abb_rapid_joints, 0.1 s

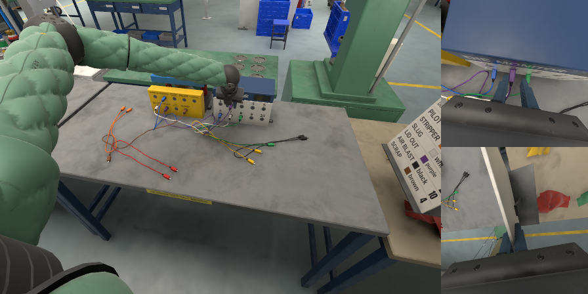R joints 107 66 -98 95 -72 92 22, 776 -478 379, -3 20 -98, 13 -97 -20, 4. L joints 98 42 -117 94 65 -56 67, 930 253 128, 47 6 -88, 6 -100 -3, 25. Torso joints 769. Base. Head 19 45. Camera 144 24 671, 66 24 -71, 33 -94 -1
T_ROB_R: MoveAbsJ [107.2,66.1,-98.3,94.7,-71.9,92.1,21.8], vmax, fine, tool0;
T_ROB_R: g_MoveTo 3.9;
T_ROB_L: MoveAbsJ [97.9,41.7,-116.5,94.3,65.4,-55.7,67.5], vmax, fine, tool0;
T_ROB_L: g_MoveTo 24.9;
Set_torso [769.3];
Set_base [0.0,0.0,0.0];
Set_head [19.5,44.5];

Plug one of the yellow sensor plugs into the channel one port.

T_ROB_R: MoveAbsJ [107.2,66.2,-98.1,94.6,-71.5,92.2,21.7], vmax, fine, tool0;
T_ROB_R: g_MoveTo 0.0;
T_ROB_L: MoveAbsJ [100.2,41.2,-116.7,96.8,72.8,-57.3,50.2], vmax, fine, tool0;
